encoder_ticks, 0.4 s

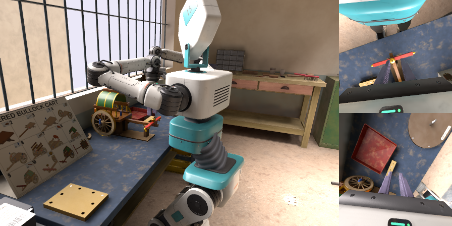R joints 110 43 -90 99 -73 101 -62, 450 -200 988, 0 0 -100, -87 -49 0, 26. L joints 104 19 -80 120 -70 96 -73, 286 32 958, -2 0 -100, -7 100 1, 38. Torso joints 277. Base. Camera -435 969 1334, 52 -80 -31, -83 -56 4
3302,2538,1022,3174,1216,3194,1347,26,3235,2268,1143,3414,1257,3140,1219,38,277,0,0,2048

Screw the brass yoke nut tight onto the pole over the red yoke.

3303,2538,1023,3173,1216,3195,1346,26,3291,2436,1241,3491,1394,3218,1177,78,276,0,0,2048
